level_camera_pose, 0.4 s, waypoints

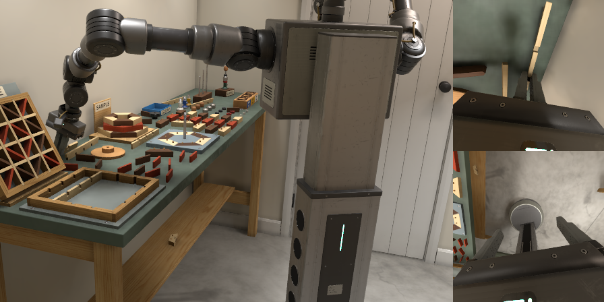R 359 202 1739, 0 100 0, 98 0 21, 110. L -521 485 1442, -33 94 9, -90 -35 26, 7. Base. Camera 505, 1 30 95, 100 -5 0
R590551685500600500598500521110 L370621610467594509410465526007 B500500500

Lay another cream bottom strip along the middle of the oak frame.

L371618610467594509410465526000
